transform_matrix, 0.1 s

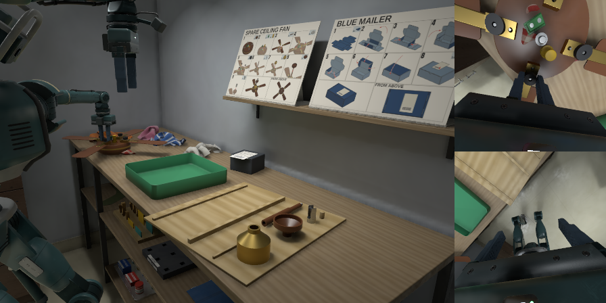R 405 -99 423, 0 0 -100, 0 -100 0, 110. L 98 781 96, 0 0 -100, 96 -27 0, 24. Base. Camera 564 -901 477, 9 96 -26, 100 -10 1
right matrix: 1.000 -0.001 0.000 0.405 -0.001 -1.000 0.000 -0.099 0.000 0.000 -1.000 0.423; gripper: 0.110
left matrix: 0.266 0.964 0.005 0.098 0.964 -0.266 0.001 0.781 0.002 0.004 -1.000 0.096; gripper: 0.024
base: 0.000 0.000 0.000

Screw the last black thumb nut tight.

right matrix: 1.000 -0.001 0.000 0.405 -0.001 -1.000 0.001 -0.100 0.000 -0.001 -1.000 0.423
left gripper: 0.039
